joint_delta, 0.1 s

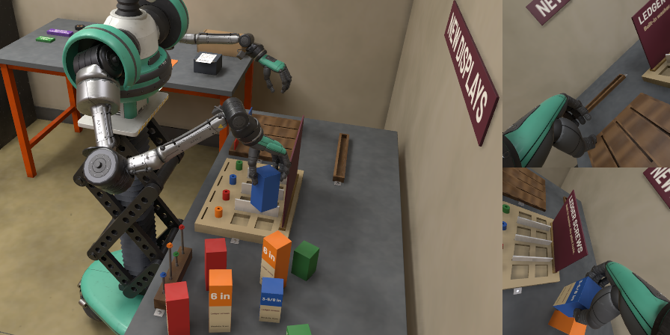R joints 29 49 -12 109 64 -85 -25, 483 -276 1066, 7 -16 -98, 66 75 -7, 47, tips 15 15 124, 21 77 125, 4 77 125, -12 76 122, -28 73 109. L joints -36 49 36 116 72 -46 -18, 398 438 981, 24 -5 -97, -95 20 -24, 28, tips 15 -25 124, 21 -68 125, 4 -68 125, -12 -69 122, -28 -71 110. Torso joints 360. Base. Camera 638 -1320 1804, -15 82 -56, 98 22 5

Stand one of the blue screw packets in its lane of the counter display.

R543456439513500484481485t499522496i500488498m500494499r500497499l500500500 L500499501500501500499499t501500500i500500500m500500500r500500500l500500500 B500500500
